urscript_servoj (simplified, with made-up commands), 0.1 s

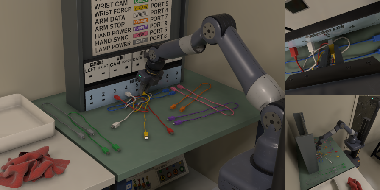R joints 0 58 56 0 40 1, 747 4 41, 44 0 -90, 0 -100 0, 14. Torso joints 436. Base. Camera -599 1120 795, 71 -58 -40, -63 -78 2
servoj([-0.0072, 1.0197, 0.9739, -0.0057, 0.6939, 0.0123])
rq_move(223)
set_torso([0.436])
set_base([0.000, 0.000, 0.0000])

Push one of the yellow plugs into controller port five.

servoj([-0.0066, 1.0285, 0.9595, -0.0050, 0.6998, 0.0109])
rq_move(255)
